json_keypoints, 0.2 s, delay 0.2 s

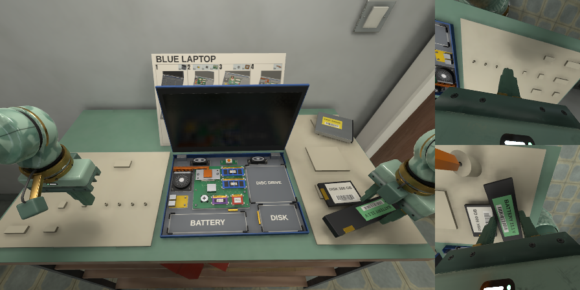R 347 -389 64, 1 -1 -100, -96 -29 0, 48. L 360 294 103, 0 0 -100, -1 100 0, 0. Base. Head -1 47. Camera 151 -1 509, 68 -1 -73, -1 -100 0
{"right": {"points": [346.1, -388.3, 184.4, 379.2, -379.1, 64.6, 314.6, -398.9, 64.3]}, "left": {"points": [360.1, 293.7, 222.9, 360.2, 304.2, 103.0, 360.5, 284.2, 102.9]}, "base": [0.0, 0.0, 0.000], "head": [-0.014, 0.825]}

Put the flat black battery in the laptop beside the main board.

{"right": {"points": [346.2, -286.2, 193.1, 362.6, -262.6, 73.2, 329.7, -309.6, 73.1]}, "left": {"points": [360.2, 293.9, 222.8, 360.3, 304.3, 102.8, 360.6, 284.3, 102.8]}, "base": [-0.1, 0.0, 0.000], "head": [-0.016, 0.826]}
